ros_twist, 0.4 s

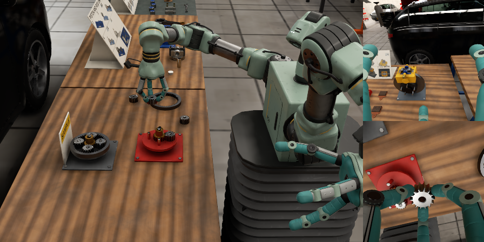R 493 -225 1020, 1 0 -100, -75 -66 0, 32, tips 0 -24 146, 20 11 145, -21 12 145. L 217 590 1301, 98 3 -19, 11 -89 44, 142, tips 0 82 147, 71 -41 147, -71 -41 147. Base. Camera 432 1140 1793, -3 -84 -54, -100 2 2

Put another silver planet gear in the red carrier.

right_twist: {linear: {x: -0.043, y: 0.089, z: -0.115}, angular: {x: 0.01, y: 0.01, z: -0.18}}
right_gripper: {position: 0.017}
right_thumb: {thumb_x: 0.000, thumb_y: 0.000, thumb_z: 0.000}
right_index: {index_x: 0.004, index_y: 0.002, index_z: 0.002}
right_middle: {middle_x: 0.000, middle_y: 0.000, middle_z: 0.000}
left_twist: {linear: {x: 0.000, y: 0.002, z: -0.001}, angular: {x: 0.00, y: 0.00, z: 0.00}}
left_gripper: {position: 0.142}
left_thumb: {thumb_x: 0.000, thumb_y: 0.000, thumb_z: 0.000}
left_index: {index_x: 0.000, index_y: 0.000, index_z: 0.000}
left_middle: {middle_x: 0.000, middle_y: 0.000, middle_z: 0.000}
cmd_vel: {linear: {x: 0.000, y: 0.000}, angular: {z: 0.000}}
